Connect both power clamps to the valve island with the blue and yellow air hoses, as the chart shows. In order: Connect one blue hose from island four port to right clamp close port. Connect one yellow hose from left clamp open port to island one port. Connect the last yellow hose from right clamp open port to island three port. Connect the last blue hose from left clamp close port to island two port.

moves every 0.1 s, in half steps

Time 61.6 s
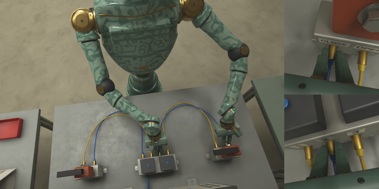C566 R511756276519581445402515487014e444698351 L602756289516579441401510487014e606682385

hold
hold
R495502504 L500500503
R497502505 L499500506
hold
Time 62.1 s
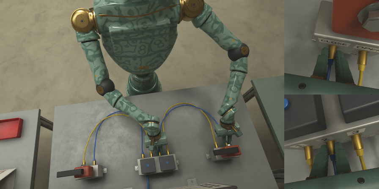C566 R510756276519581444402515487014e444699351 L602756289516579441401510487014e606682386

hold
R500498503500500500500 L500498503500500500500
hold
hold
hold
R500498503 L500498503
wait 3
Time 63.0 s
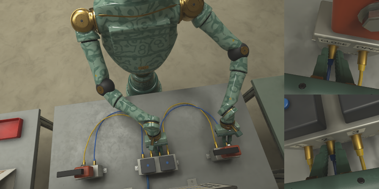C566 R510756276519581444402515487014e444698351 L602756289516579441401510487014e606682386

R500498503500500500516 L500498503500500500516
hold
hold
hold
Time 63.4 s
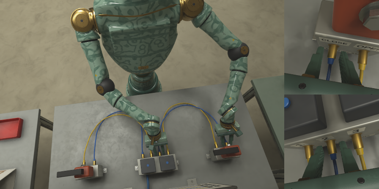C566 R511756276519581444402515487030e444699351 L602756289516579441401510487030e606682386

R498496501 L498496501
R494484512501500502500 L495484514
R490468526501500502503 L494466528500500500504
R486446537 L490446539
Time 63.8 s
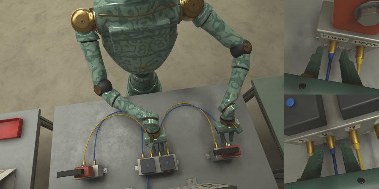C566 R509751280519581445402514487033e441700351 L601751293516579441401510487034e609680389

R485430540500500500522 L488430543500500500523
R487422538 L489422541
R487420535501502502518 L490422539501500502519
R489422531 L492422535
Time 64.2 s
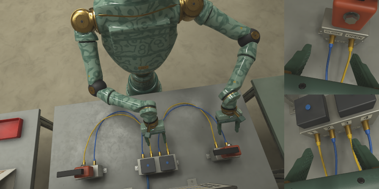C566 R506734288518581445402514488073e433702352 L599735302516579441401510487074e617672397

R491428527500500500507 L492428529500500500506
R493446521 L493446521
R494466512 L494466512
R498484504 L498484504
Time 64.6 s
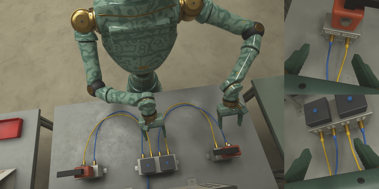C566 R505724292519581444402514488080e432702351 L597725306516579441401510487080e620667402

hold
hold
L498498501
hold
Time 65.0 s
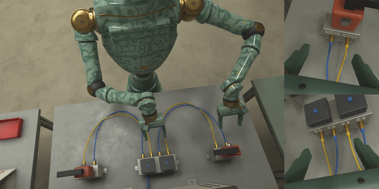C566 R505724292519581445402514488080e432701351 L597725306516579441401510487080e620667402

hold
hold
hold
hold
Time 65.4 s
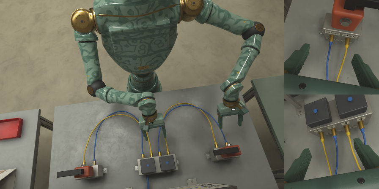C566 R505724292519581445402514488080e432701351 L597725306516579441401510487080e620667402

done
